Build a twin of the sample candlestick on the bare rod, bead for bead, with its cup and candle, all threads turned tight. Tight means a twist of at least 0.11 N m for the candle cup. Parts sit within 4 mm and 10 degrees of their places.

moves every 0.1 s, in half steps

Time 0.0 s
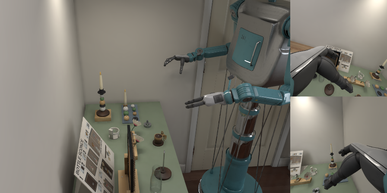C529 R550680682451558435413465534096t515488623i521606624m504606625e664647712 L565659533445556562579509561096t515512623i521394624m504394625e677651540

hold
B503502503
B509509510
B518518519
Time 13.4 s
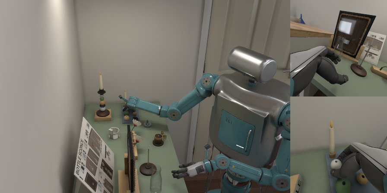C529 R470757675448579532552499586021t515522624i516571625m506544573e551725615 L547748514426549546558512580054t515487624i521419625m504419625e667740495

Rt500505499i500495499m500499500
Rt501514497i501486497m500500497
R500492500t501517495i502482495
R501478498500498500500t501515496i502485496m500500497
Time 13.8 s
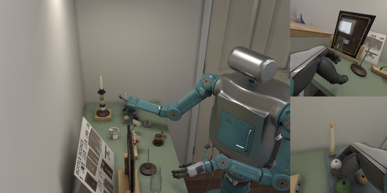C529 R470757675448579532552499586018t516523624i515570625m506543572e551724615 L547748514426549546558512580054t515487624i521419625m504419625e667740495

R504454484500492500500t501516496i502484496m500500497
R507436466500484500500t501515497i502485497m500500497
R513432443500476500500t500514497i501486497m500500497e531524487
R517436423500472500500i501487497m500500497e535526482
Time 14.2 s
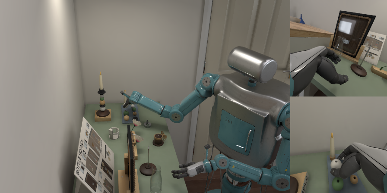C529 R471744668445579526542499591018t516523624i516570625m506543568e555728613 L547748514426549546558512580054t515487624i521419625m504419625e667740495

R520444409500472500500t500511498i501489497m500500497e534526475
R522450403500472500500t500509499i501491498m500500497e531524472
R523456401500472500500t500508499i501492499m500500497e528520473
R523460401500470500500t501507499i501494499m500501498
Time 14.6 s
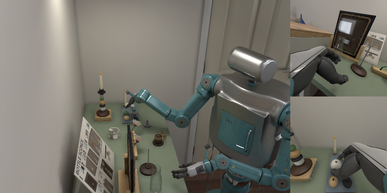C529 R476733647440579514522499598019t515522624i515570625m506544564e562733608 L547749514426549546558512580054t515488624i521419625m504419625e667741495

R524464400500470500500t501506499i501494499
R525468398500472500500t501504499i501496499m500501500
R525470398498472499500t500503499i501497499m500500502e517508475
R525470398498470499500i500498500m500500503e514506477
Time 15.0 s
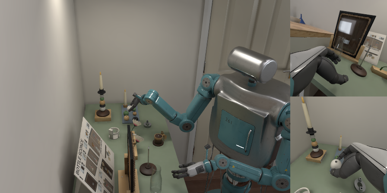C529 R481726625438579501500499600020t515522624i516570625m506545564e567736602 L547748514426549546558512580054t515487624i521419625m504419625e667741495

R525472398500470500500t500506499i500495499m500499503e513504473
R525476396500470500500t500510498i501491498m500500501e512502470
R525478396500472500500t500511498i501489497m500500499e510502470
R527480397500472500500i501490498m500501498e508500469
